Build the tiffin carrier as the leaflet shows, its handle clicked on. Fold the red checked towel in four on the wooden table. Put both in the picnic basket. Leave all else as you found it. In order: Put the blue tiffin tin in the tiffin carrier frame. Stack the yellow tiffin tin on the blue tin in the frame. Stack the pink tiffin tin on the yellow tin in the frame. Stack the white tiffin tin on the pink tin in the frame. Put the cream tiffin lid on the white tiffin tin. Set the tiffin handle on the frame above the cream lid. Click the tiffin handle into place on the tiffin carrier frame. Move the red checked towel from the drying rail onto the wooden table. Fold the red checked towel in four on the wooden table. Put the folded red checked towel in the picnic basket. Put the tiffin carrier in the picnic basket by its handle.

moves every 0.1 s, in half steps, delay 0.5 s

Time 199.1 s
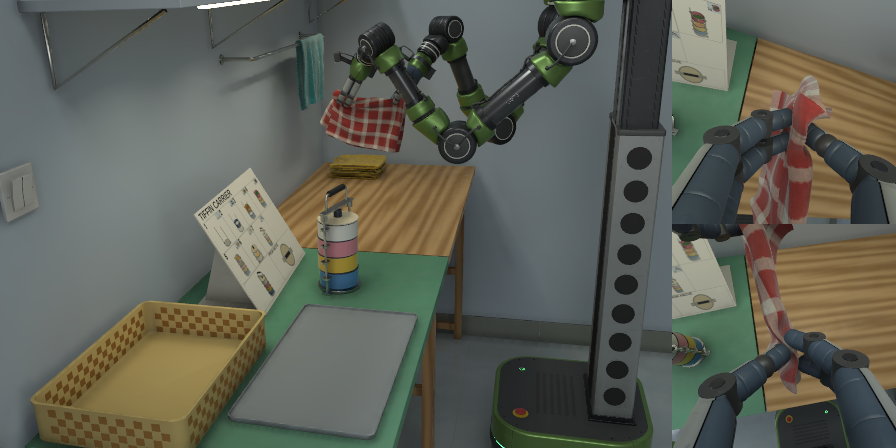C520 R539585758448582525534494594000t500497645i512509650m488518644e614612780 L501585760453585526514478597002t500521644i512500645m488502645e578609718

hold
hold
hold
hold
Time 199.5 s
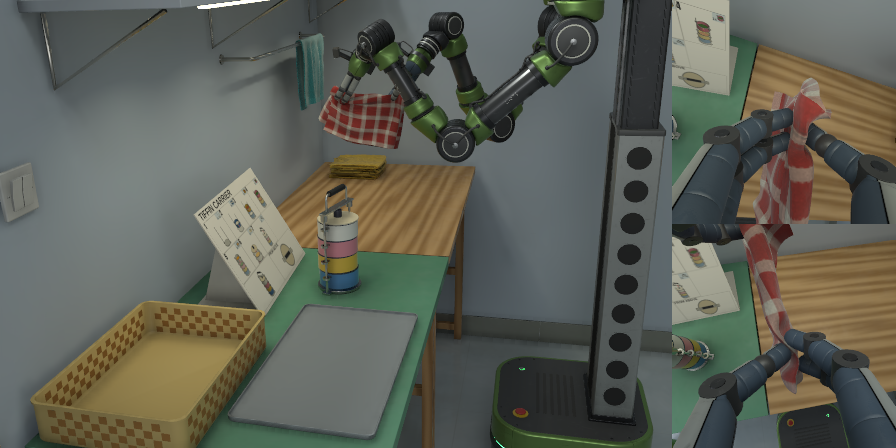C520 R539584757447581525534494594000t500498645i512509650m488518644e614611780 L501584760453584526514478597002t500521644i512500645m488502645e577608718

hold
hold
hold
hold
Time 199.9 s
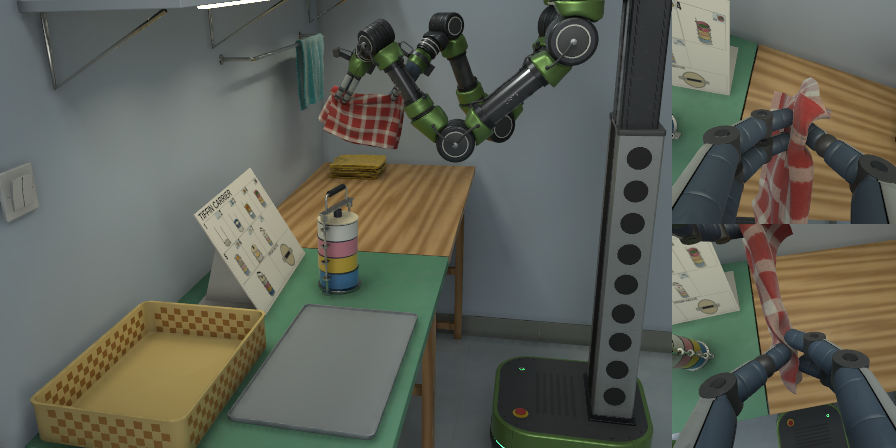C520 R539584757447581525534494594000t500498645i512509650m488518644e614611780 L501584760453584526514478597002t500521644i512500645m488502645e577608718

hold
B501503500
B501508499
B502514499
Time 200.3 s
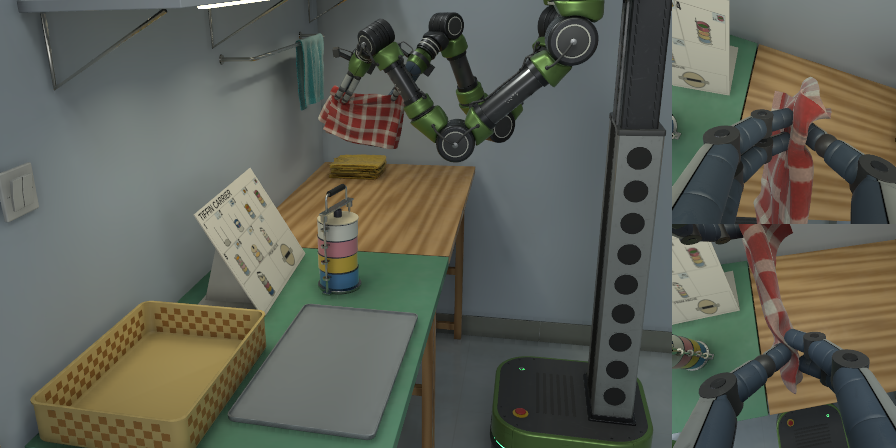C520 R539584757447581525534494594000t500498645i512509650m488518644e614611780 L501584760453584526514479597002t500521644i512500645m488502645e577608718

L500500496502498501500 B503518499
R504498493502500501500 B505523499
B505528498
B506532497
